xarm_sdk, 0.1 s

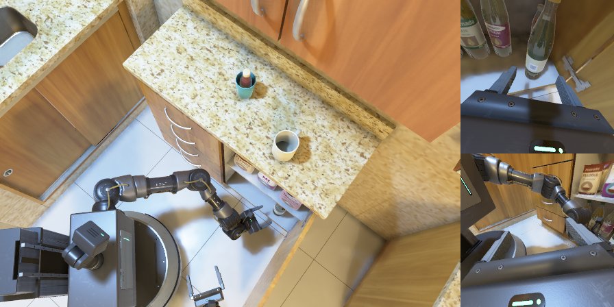R 413 -81 398, -19 97 -14, 97 20 10, 110. L 727 168 135, 82 32 -48, 36 -93 0, 80. Camera 522 -122 1999, 4 32 -95, 99 -11 0
right.set_servo_cartesian([413.4, -80.7, 398.1, 144.5, -79.9, 136.9])
right.set_gripper_position(850)
left.set_servo_cartesian([727.1, 168.1, 134.6, -179.9, -61.5, 21.2])
left.set_gripper_position(620)

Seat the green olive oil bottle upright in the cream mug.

right.set_servo_cartesian([413.4, -80.7, 397.9, 144.4, -79.9, 136.9])
left.set_servo_cartesian([740.5, 174.3, 131.9, -180.5, -63.0, 21.0])
